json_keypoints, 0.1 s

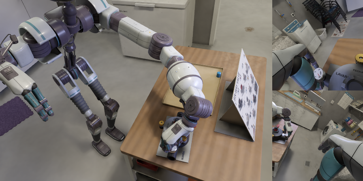R 496 -455 1293, 0 0 -100, 100 0 0, 119, tips 21 -14 152, 30 130 154, 6 130 155. L 836 -129 903, 0 -1 -100, 34 94 -1, 26, tips 20 -25 153, 23 -87 155, 9 -55 79. Base. Camera 1124 -569 1795, -52 49 -69, 76 64 -12
{"right": {"points": [496.1, -455.5, 1412.7, 426.7, -455.4, 1292.7, 565.7, -455.4, 1292.8], "thumb": [21.3, -13.6, 151.9], "index": [29.9, 129.6, 153.6], "middle": [5.8, 130.3, 154.5]}, "left": {"points": [836.2, -128.5, 1023.2, 844.0, -107.8, 903.0, 828.3, -151.1, 903.4], "thumb": [20.3, -24.9, 153.5], "index": [22.5, -87.3, 154.7], "middle": [8.7, -55.3, 79.0]}, "base": [0.0, 0.0, 0.000]}

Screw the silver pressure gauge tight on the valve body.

{"right": {"points": [495.7, -454.9, 1413.1, 426.3, -454.8, 1293.1, 565.3, -454.9, 1293.2]}, "left": {"points": [836.7, -126.5, 1024.2, 836.7, -104.0, 904.0, 835.1, -150.4, 904.3], "thumb": [21.3, -24.9, 153.4], "index": [22.5, -89.4, 154.7], "middle": [8.7, -55.4, 79.0]}, "base": [0.0, 0.1, 0.000]}
